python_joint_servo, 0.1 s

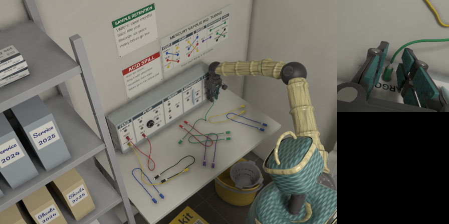R joints 127 39 24 74 -49 -59 13, 891 -499 71, 10 -1 -99, 7 100 0, 26. Torso joints 578. Base. Camera -166 687 1539, 56 -44 -71, -67 -74 -7
arm.servo_j([2.209, 0.672, 0.414, 1.288, -0.851, -1.022, 0.223])
arm.gripper.move(0.026)
torso.move(0.578)
base.move(0.000, 0.000, 0.000)

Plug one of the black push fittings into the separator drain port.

arm.servo_j([2.224, 0.676, 0.409, 1.301, -0.853, -1.024, 0.226])
base.move(0.000, 0.000, 0.001)
